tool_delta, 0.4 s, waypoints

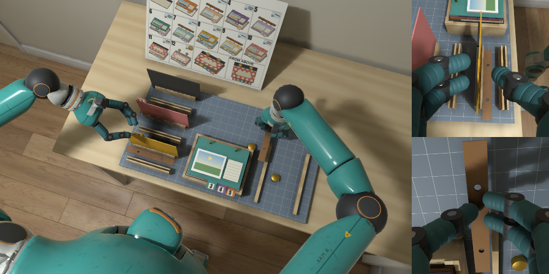R 195 969 330, 0 100 1, 95 0 -31, 4, tips 0 -11 144, 12 11 145, -12 10 145. L -213 850 297, 70 68 -23, -30 -1 -95, 20, tips 0 19 145, 12 -17 146, -12 -18 146. Base. Camera 1839, 0 95 30, 100 0 0

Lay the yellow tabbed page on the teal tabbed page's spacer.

R493490445500500521498t500501500i500499500m500498499 L500500500500500500501t500500500i500500500m500501500 B500500500
